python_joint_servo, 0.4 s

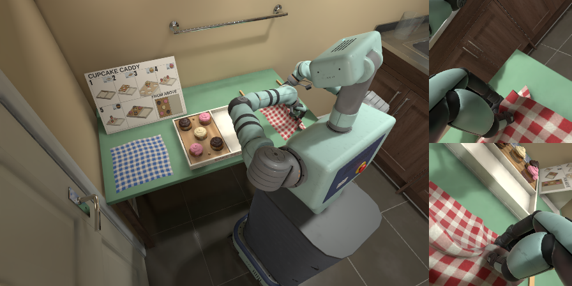R joints 26 57 -12 101 115 -90 -21, 463 -291 863, 1 2 -100, 33 94 2, 0, tips 15 38 101, 18 50 105, 3 48 105. L joints 94 -1 -86 74 109 -48 -9, 312 -264 865, 0 -2 -100, 32 95 -2, 0, tips 13 -37 103, 15 -48 105, 4 -46 104. Torso joints 229. Base. Camera -117 566 1717, 50 -37 -78, -58 -81 2
right.servo_j([0.452, 0.990, -0.201, 1.766, 1.999, -1.578, -0.359])
right.gripper.move(0.000)
right.move_thumb(0.015, 0.038, 0.101)
right.move_index(0.018, 0.050, 0.105)
right.move_middle(0.003, 0.048, 0.105)
left.servo_j([1.647, -0.025, -1.493, 1.285, 1.909, -0.832, -0.155])
left.gripper.move(0.000)
left.move_thumb(0.013, -0.037, 0.103)
left.move_index(0.015, -0.048, 0.105)
left.move_middle(0.004, -0.046, 0.104)
torso.move(0.229)
base.move(0.000, 0.000, 0.000)

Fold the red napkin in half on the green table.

right.servo_j([0.532, 1.059, -0.219, 1.792, 2.075, -1.620, -0.264])
right.move_thumb(0.014, 0.045, 0.098)
right.move_index(0.017, 0.038, 0.101)
right.move_middle(0.004, 0.043, 0.102)
left.servo_j([1.713, 0.091, -1.465, 1.420, 1.960, -0.877, -0.095])
left.move_thumb(0.015, -0.047, 0.099)
left.move_index(0.016, -0.036, 0.101)
left.move_middle(0.004, -0.043, 0.103)
